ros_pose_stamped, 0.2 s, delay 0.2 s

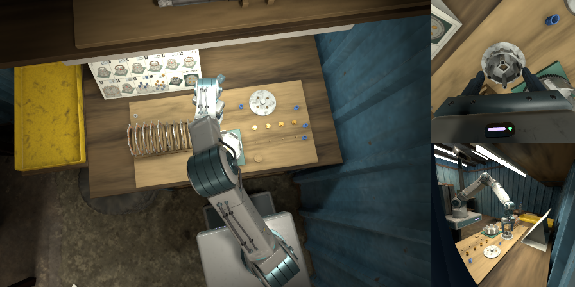R 616 69 70, 0 0 -100, -64 -77 0, 80. Base. Camera 284 122 1128, 18 -5 -98, -23 -97 0
pose: {position: {x: 0.6161, y: 0.0689, z: 0.0702}, orientation: {x: 0.941, y: -0.339, z: -0.002, w: 0.002}}
gripper: {position: 0.0799}
base: {forward: 0.0000, left: 0.0000, turn_left: 0.000}

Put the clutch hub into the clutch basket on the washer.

pose: {position: {x: 0.6151, y: 0.0684, z: 0.0616}, orientation: {x: 0.941, y: -0.339, z: 0.001, w: 0.001}}
base: {forward: 0.0000, left: 0.0000, turn_left: -0.001}
